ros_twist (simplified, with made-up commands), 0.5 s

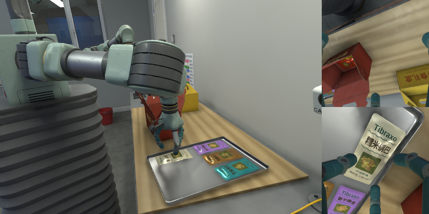R 390 -327 68, 2 5 -100, 32 94 5, 63, tips 0 -40 146, 34 20 147, -35 20 146. L 487 161 303, -3 -8 -100, 27 96 -8, 142, tips 0 82 147, 71 -41 147, -71 -41 147. Base. Camera 38 -814 426, 52 80 -31, 82 -56 -9

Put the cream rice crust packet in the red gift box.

right_twist: {linear: {x: -0.002, y: -0.005, z: -0.061}, angular: {x: -0.01, y: -0.01, z: 0.00}}
right_gripper: {position: 0.077}
right_thumb: {thumb_x: 0.000, thumb_y: -0.006, thumb_z: 0.000}
right_index: {index_x: 0.006, index_y: 0.004, index_z: 0.000}
right_middle: {middle_x: -0.006, middle_y: 0.002, middle_z: 0.000}
left_twist: {linear: {x: 0.000, y: 0.000, z: 0.000}, angular: {x: 0.00, y: 0.00, z: 0.00}}
left_gripper: {position: 0.142}
left_thumb: {thumb_x: 0.000, thumb_y: 0.000, thumb_z: 0.000}
left_index: {index_x: 0.000, index_y: 0.000, index_z: 0.000}
left_middle: {middle_x: 0.000, middle_y: 0.000, middle_z: 0.000}
cmd_vel: {linear: {x: 0.000, y: 0.000}, angular: {z: 0.000}}
